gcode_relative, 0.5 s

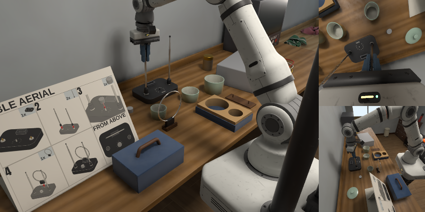R 669 68 200, 1 0 -100, 13 99 0, 7. Camera -292 651 652, 71 -48 -52, -56 -83 0

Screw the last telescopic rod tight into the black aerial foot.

G91 G1 X1.3 Y0.3 Z1.0 A0.1 B0.1 C-41.3 S0.5
